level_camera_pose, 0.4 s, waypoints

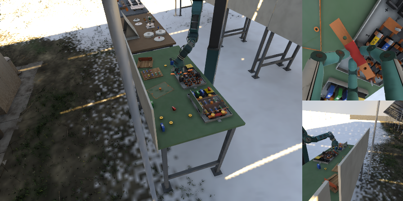R 163 948 1317, 0 100 0, 96 0 27, 18, tips 0 -15 149, 21 12 153, -12 7 149. Base. Camera 1890, -6 69 72, 100 9 0
R541737579500600500596500527018t500500500i500500500m500500500 B500500500

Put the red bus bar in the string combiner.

R543737577500600500593500536008t500496502i494496497m497502502
